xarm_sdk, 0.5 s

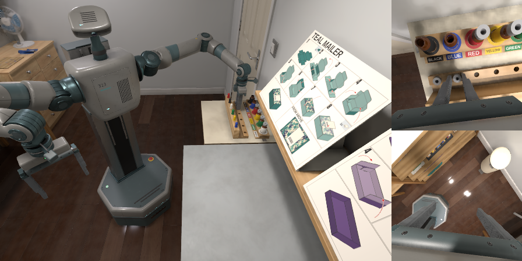R 436 -372 235, 0 0 -100, 0 -100 0, 128. L 399 675 34, 0 0 -100, 75 -66 0, 31. Base. Camera 1061 -334 856, -55 51 -66, 68 73 0
right.set_servo_cartesian([435.8, -372.0, 235.5, -180.0, 0.1, 0.0])
right.set_gripper_position(850)
left.set_servo_cartesian([399.3, 675.4, 34.5, 179.9, -0.1, 48.5])
left.set_gripper_position(204)
base.move(0.0, 0.0, 0.0)

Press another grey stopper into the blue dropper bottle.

right.set_servo_cartesian([435.9, -372.0, 235.5, -179.9, 0.0, 0.0])
left.set_servo_cartesian([402.6, 678.1, 56.3, 179.9, -0.1, 48.5])
left.set_gripper_position(0)
base.move(-0.1, 0.1, 0.0)
